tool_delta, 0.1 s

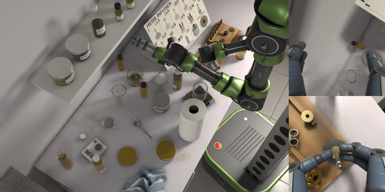R 296 1553 1055, 41 91 6, 36 -10 -93, 13, tips 0 -16 129, 12 13 129, -12 15 131. L -54 1283 969, -73 36 59, 50 86 10, 126, tips 0 75 145, 12 -74 147, -12 -74 147. Base. Camera 1588, -4 87 49, 100 5 0

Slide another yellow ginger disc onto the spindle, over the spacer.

R500500500500500500504t500498500i500502500m500503500 L500500500 B500500500
